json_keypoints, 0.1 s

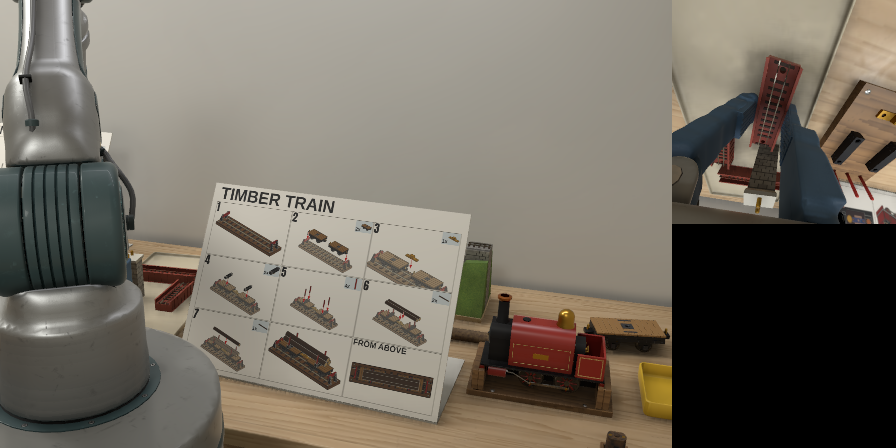R 388 410 856, 12 4 -99, -30 95 0, 32. Base. Camera -391 -608 1439, 78 53 -33, 56 -83 1
{"arm": {"points": [373.9, 405.4, 975.5, 395.9, 384.9, 856.4, 380.3, 435.1, 856.5]}, "base": [0.0, 0.0, 0.000]}

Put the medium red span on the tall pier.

{"arm": {"points": [375.0, 404.1, 1019.1, 391.7, 399.4, 900.0, 384.9, 418.6, 900.0]}, "base": [0.1, -0.1, 0.000]}
